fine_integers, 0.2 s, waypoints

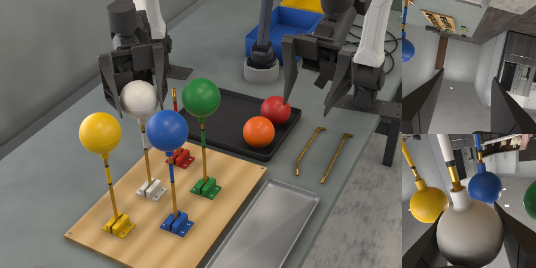R 584 -64 250, 82 58 0, -58 82 1, 75. L 501 233 269, 91 -13 -40, 14 99 -1, 75. Camera 1339 393 842, -73 -32 -60, -37 93 -4
58446,-6398,25026,-4793,15179,4880,7500,50092,23272,26929,1273,19767,-1006,7500

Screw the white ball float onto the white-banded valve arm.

56520,-7714,24916,-4809,15124,4924,7500,50101,23277,26920,1279,19774,-1013,7475
